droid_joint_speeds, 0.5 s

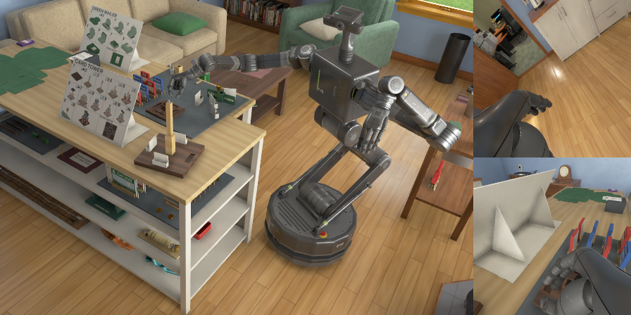R joints 60 51 -38 82 36 -64 86, 676 -413 139, 50 34 -80, 58 -82 2, 16, tips 14 32 124, 24 62 125, 7 62 125, -10 40 66, -22 39 60. L joints 112 101 -59 135 88 -108 57, 279 432 291, 0 -1 -100, -86 -50 0, 96, tips 15 12 123, 21 -106 124, 4 -106 125, -13 -107 122, -28 -104 102. Torso joints 234. Base. Camera 1406 1303 1183, -44 -67 -60, -86 50 7

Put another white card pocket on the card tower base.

[0.00, -0.01, 0.00, 0.00, -0.01, -0.01, 0.00, 0.84, 0.000, 0.000, 0.000, 0.000, 0.000, 0.000, 0.000, 0.000, 0.000, 0.000, 0.000, 0.000, 0.000, 0.000, 0.000, 0.00, 0.01, -0.01, -0.01, -0.01, 0.01, -0.01, 0.00, 0.000, 0.000, 0.000, 0.000, 0.000, 0.000, 0.000, 0.000, 0.000, 0.000, 0.000, 0.000, 0.000, 0.000, 0.000, 0.000, -0.079, -0.223, -0.020]
